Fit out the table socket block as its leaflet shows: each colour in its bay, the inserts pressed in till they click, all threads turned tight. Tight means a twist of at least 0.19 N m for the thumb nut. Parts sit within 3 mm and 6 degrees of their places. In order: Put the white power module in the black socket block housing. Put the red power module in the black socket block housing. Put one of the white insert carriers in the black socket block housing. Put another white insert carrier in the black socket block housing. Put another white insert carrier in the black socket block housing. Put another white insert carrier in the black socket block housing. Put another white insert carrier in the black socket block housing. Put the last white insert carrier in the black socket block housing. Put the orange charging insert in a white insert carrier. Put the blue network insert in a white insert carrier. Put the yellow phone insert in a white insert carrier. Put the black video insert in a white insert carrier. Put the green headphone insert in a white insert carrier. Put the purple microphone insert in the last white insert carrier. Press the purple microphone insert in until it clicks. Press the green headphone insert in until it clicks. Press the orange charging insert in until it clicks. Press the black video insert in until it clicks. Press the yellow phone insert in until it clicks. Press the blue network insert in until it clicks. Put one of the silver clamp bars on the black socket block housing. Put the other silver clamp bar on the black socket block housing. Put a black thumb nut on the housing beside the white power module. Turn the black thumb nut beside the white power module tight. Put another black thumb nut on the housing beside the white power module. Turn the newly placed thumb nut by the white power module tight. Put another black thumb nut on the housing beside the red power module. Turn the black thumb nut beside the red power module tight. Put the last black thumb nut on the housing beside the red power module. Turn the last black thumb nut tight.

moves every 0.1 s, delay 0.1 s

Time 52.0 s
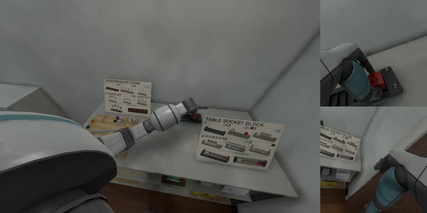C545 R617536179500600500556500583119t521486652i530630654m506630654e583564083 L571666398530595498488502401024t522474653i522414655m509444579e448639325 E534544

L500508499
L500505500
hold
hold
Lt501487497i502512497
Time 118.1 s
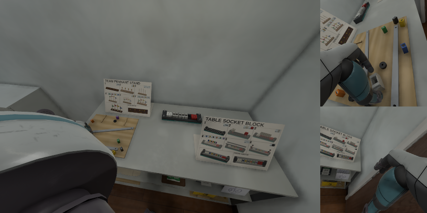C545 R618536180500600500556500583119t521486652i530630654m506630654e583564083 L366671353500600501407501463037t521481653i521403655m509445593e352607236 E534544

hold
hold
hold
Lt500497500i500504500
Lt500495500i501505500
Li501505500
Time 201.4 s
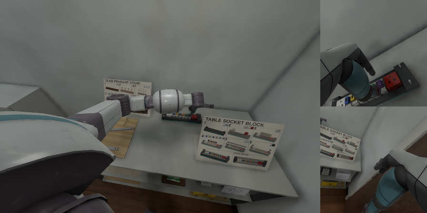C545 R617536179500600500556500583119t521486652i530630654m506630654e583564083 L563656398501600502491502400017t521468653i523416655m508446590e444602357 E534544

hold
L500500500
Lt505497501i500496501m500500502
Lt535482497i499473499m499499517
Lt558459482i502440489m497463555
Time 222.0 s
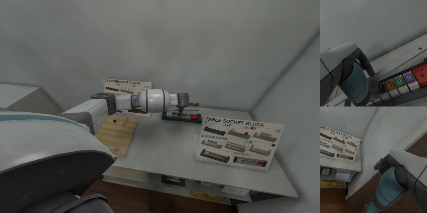C545 R617535179500600500556500583119t521486652i530630654m506630654e583564083 L544660406502600505497505400004t525460634i527427635m508444579e425598355 E534544

L510508503
L503506501
hold
hold
hold
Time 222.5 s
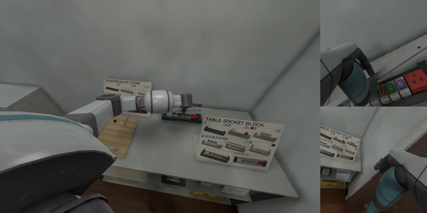C545 R617535179500600500556500583119t521486652i530630654m506630654e583564083 L548662408503600506497506400004t526460634i527427635m508444579e432601355 E534544

L500500501499502500500
L500501501497504499500
L499501501496504499500
L499502501496504500500
L500501501496505500500e496494503
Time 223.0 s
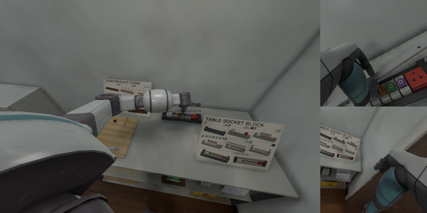C545 R617535179500600500556500583119t521486652i530630654m506630654e583564083 L548663408503600501491501400004t526460634i527427635m508444579e430600356 E534544

L500501501496505499500
L500501501496505499500
L499501502496505500500t501484491i503514492
L499501502496504500500
L499502501496504500500
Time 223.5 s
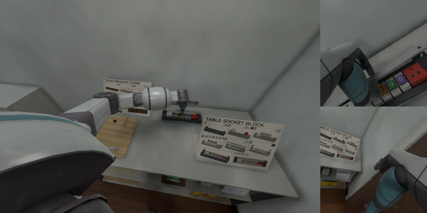C545 R617535179500600500556500583119t521486652i530630654m506630654e583564083 L548664408503600493482494402004t525460634i527427635m508444579e429597356 E534544

L500501501497504500500
L500501500498503500500
L500500500
L500500500499500500500
hold
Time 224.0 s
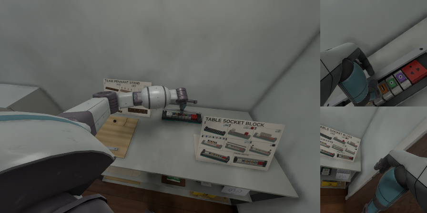C545 R617535179500600500556500583119t521486652i530630654m506630654e583564083 L548665408503599489478490403004t525460634i527427635m508444579e429597357 E534544

hold
L500500499501498500500
L500500499501497500500
L500500499501497500500
L500499500501497500500
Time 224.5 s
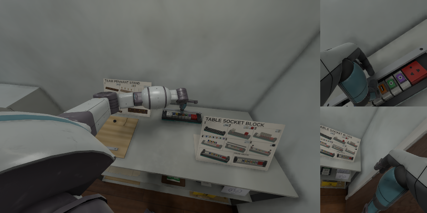C545 R617535179500600500556500583119t521486652i530630654m506630654e583564083 L548665408503599490481491402004t525460634i527427635m508444579e429597356 E534544

hold
hold
hold
L500501499501500500500
L500503499501499500500
hold
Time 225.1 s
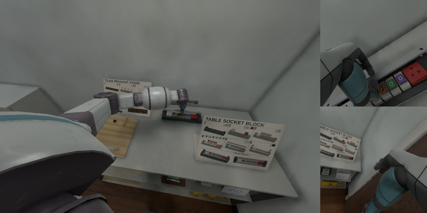C545 R617535179500600500556500583119t521486652i530630654m506630654e583564083 L548665408503600492483492402004t525460634i527427635m508444579e429598356 E534544

L501501501
L500501501
hold
L499500499
L500500499
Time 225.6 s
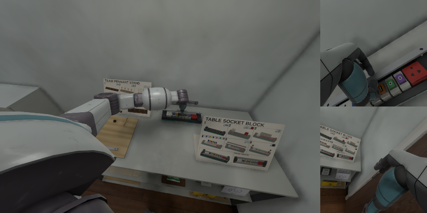C545 R617535179500600500556500583119t521486652i530630654m506630654e583564083 L548666408504600492484492402004t525460634i527427635m508444579e429599356 E534544

L500501499
hold
L501500500
L501500501
L500501501
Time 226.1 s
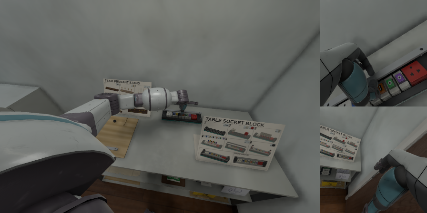C545 R617535179500600500556500583119t521486652i530630654m506630654e583564083 L548667408503600492484492402004t525460634i527427635m508444579e430599356 E534544

hold
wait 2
Lt501492496i501507496
Lt499500500i500501500
Lt500501500i500499500
hold
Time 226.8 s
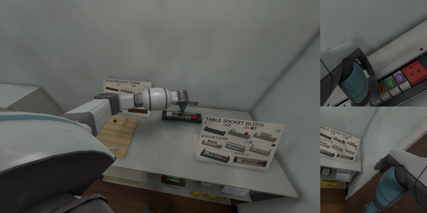C545 R617535179500600500556500583119t521486652i530630654m506630654e583564083 L548667408503600492484492402004t525460634i527427636m508444579e430599356 E534544

Lt500502500i500497500m500500501
L500499499t500504500i499494500m500501507
L500493499t500507500i499491500m500500507
L500485500m500500507e499491503
L500480501t499503500m500500507e498489505
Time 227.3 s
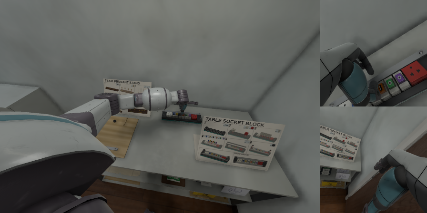C545 R617535179500600500556500583119t521486652i530630654m506630654e583564083 L548665408504600492484492402013t525466634i526419635m508445585e429597356 E534544

L500479500m500501506
L499486499t499500499
L501487501m500500502
L501494500m500500501
L500499500
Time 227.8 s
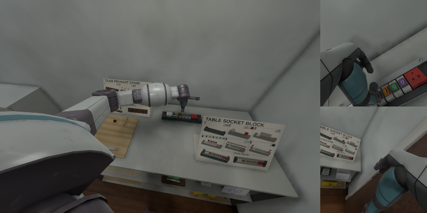C545 R617535179500600500556500583119t521486652i530630654m506630654e583564083 L548656408504600492484492402015t524467633i526417636m508446592e429595358 E534544

hold
hold
hold
L501500500e502510495
Le503522489
Le504528485
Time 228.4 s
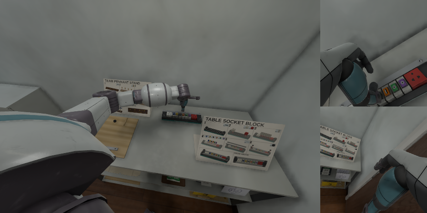C545 R617535179500600500556500583119t521486652i530630654m506630654e583564083 L548656408504600491483492402015t524467633i526417636m508446593e429599356 E534544

Le505528484
Le506527484
L500501499e508527484
Le509528483
Le511527481
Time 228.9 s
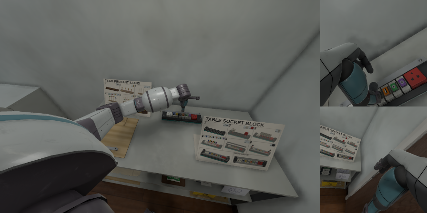C545 R617536179500600500556500583119t521486652i530630654m506630654e583564083 L548656408504600491484492402015t524467633i526417636m508446593e432611349 E534544

Le512526481
Le509517487
hold
hold
hold
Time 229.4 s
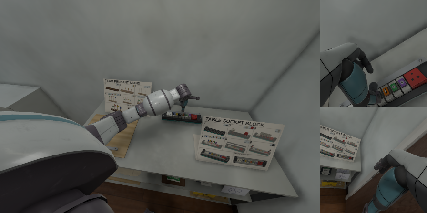C545 R617536179500600500556500583119t521486652i530630654m506630654e583564083 L548656408504600492484492402015t524467633i526417636m508446593e436622342 E534544

L491494502
L481486505
L469476508
L460469510
L453463513501500501500
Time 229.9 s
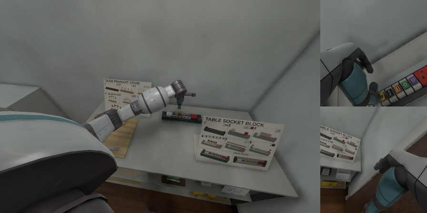C545 R617536179500600500556500583119t521486652i530630654m506630654e583564083 L536647411503600492484493402015t524467633i526417636m508446593e426617343 E534544

L451461513
L451460512e460474504
L452460511500500500500e459472503
L451460510
L451460509
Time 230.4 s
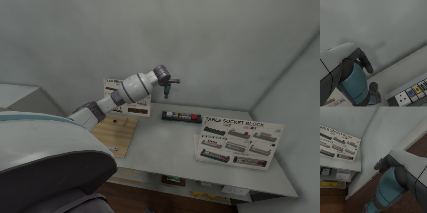C545 R617536179500600500556500583119t521486652i530630654m506630654e583564083 L512627416503600494484495401015t524467633i526417636m508446593e408606344 E534544

L450459508500500501500
L449462506
L445470504500499500500
L444479502501499500500
L451494499
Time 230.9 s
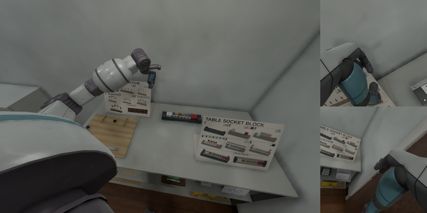C545 R617536179500600500556500583119t521486652i530630654m506630654e583564083 L480608420502600496484496401015t524467633i526417636m508446593e380586338 E534544

L462505496e461468479
L467510496500500500500e464463480
L471509497e468456483
L480507497e479463489
L488504497500500500500e487472493
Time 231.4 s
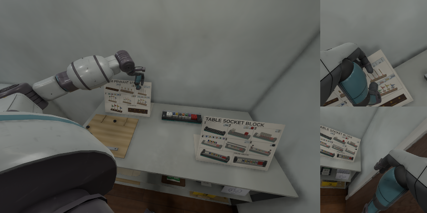C545 R617535179500600500556500583119t521486652i530630654m506630654e583564083 L464611418502600496484496401015t524467633i526417636m508446593e364570329 E534544

L489505497e490476494
L490505497e490474494
L491505497e492483494
L490503497501500500500e493496492
L490505497e494512490
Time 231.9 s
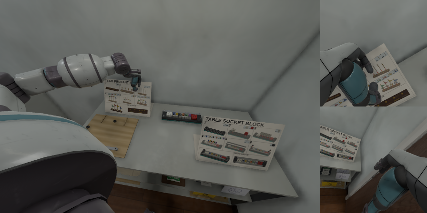C545 R617536179500600500556500583119t521486652i530630654m506630654e583564083 L458614416502600497484497401015t524467633i526417636m508446593e358557324 E534544

L490504497e496523489
L489504497e497524489
L489505497
L486507494
L475512487
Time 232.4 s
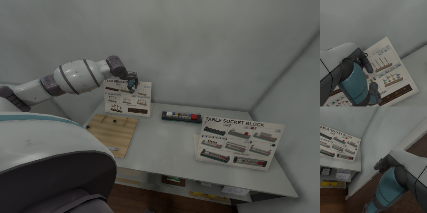C545 R617535179500600500556500583119t521486652i530630654m506630654e583564083 L452616414502600497484497401015t524467633i526417636m508446593e356567319 E534544

L464519480501500501500
L456522473
L453524467501499501500e490543438
L454525462e491536434
L458524459501500501500e493529432
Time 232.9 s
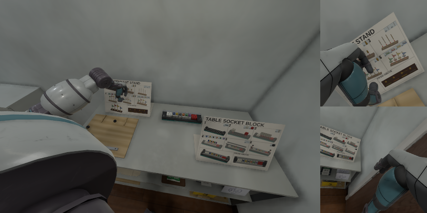C545 R617536179500600500556500583119t521486652i530630654m506630654e583564083 L432627401502600499485499401015t524467633i526417636m508446593e352593294 E534544

L461525456e495524430
L463523454e497518429
L465523451500500501500e499511428
L467523450501499501500e503507427
L468522449
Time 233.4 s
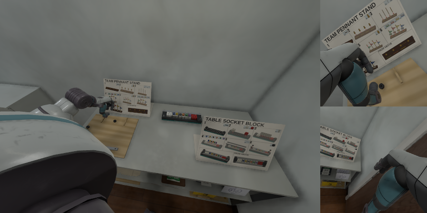C545 R617535179500600500556500583119t521486652i530630654m506630654e583564083 L409641373501600502485502401015t524467633i526417636m508446593e350606247 E534544

L470522448
L471523448500500500500
L472525449
L476529453500500500500
L480533460
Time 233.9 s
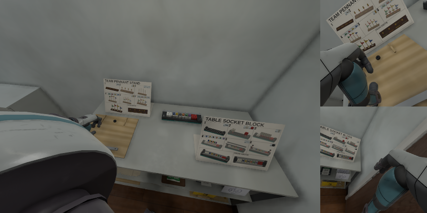C544 R617536179500600500556500583119t521486652i530630654m506630654e583564083 L393655346500600502485502401015t524467633i526417636m508446593e358602209 E534544

L485535471500500500500
L490533482
L495526492
L498519497
L500510499
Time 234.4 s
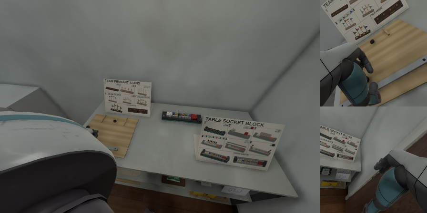C545 R617535179500600500556500583119t521486652i530630654m506630654e583564083 L388670337500600503485503401015t524467633i526417636m508446593e363602198 E534544

L501503500
hold
L500500500
hold
L500506500
L500513499501500501500
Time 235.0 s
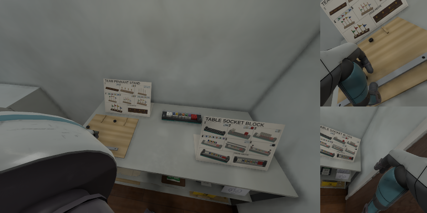C545 R617535179500600500556500583119t521486652i530630654m506630654e583564083 L389671337500600503485503401015t524467633i526417636m508446593e364603198 E534544

L500517499
L501519500
L501516500
L500512500
L500506500
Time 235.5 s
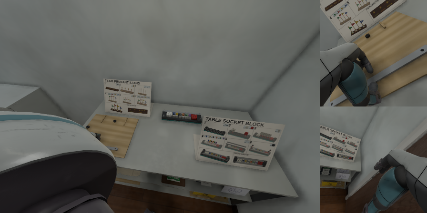C545 R617535179500600500556500583119t521486652i530630654m506630654e583564083 L389680337499600503485503401015t524467633i526417636m508446593e367607198 E534544

Li499499500
hold
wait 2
Lt500496501i500503501
Li500504501
hold
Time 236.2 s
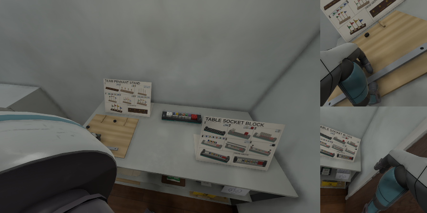C545 R617536179500600500556500583119t521486652i530630654m506630654e583564083 L389681337499600504485503401012t524464633i526419635m508446593e367607198 E534544

Lt500497500i500505500
Li500505500
hold
L499502500t500498500i500504501
Lt500503500i500504501
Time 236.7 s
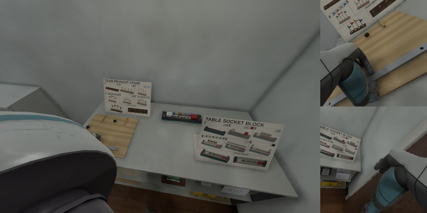C545 R617536179500600500556500583119t521486652i530630654m506630654e583564083 L389681337499600503485503401006t524462633i527425635m508446593e367607198 E534544

Li500501501
Lt501496498i501503498m500500499
Lt501489496i501507496m500500496
Lt502484494i502512494
L500494499i502512494m500500496
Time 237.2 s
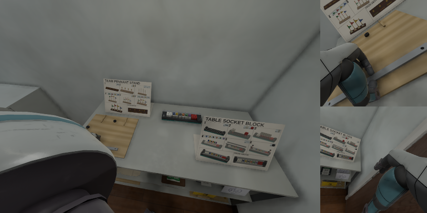C545 R617536179500600500556500583119t521486652i530630654m506630654e583564083 L389681337499600503485503401004t524461632i527427634m508445589e367607198 E534544

L500484500t502485494i503513494m500500496
L500477501i503514493m500500496
L500476500m500500496
L500480500
L500486500i501514492m500500496
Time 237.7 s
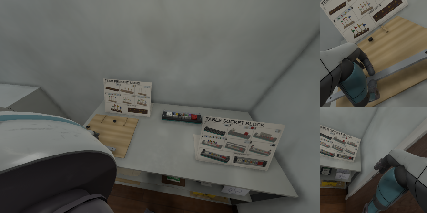C545 R617535179500600500556500583119t521486652i530630654m506630654e583564083 L389671337499600503485503401003t524460633i528428635m509445584e364603197 E534544

L500492500
Lt503485493m500500497
Lm500499497
hold
L500499500
L500492500
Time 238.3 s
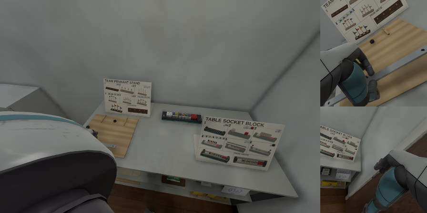C545 R617535179500600500556500583119t521486652i530630654m506630654e583564083 L389669336499600503485503401004t524460633i527428635m509444578e363602197 E534544

L501482501
L508475513
L517473530
L525476544
L529480551499499499500
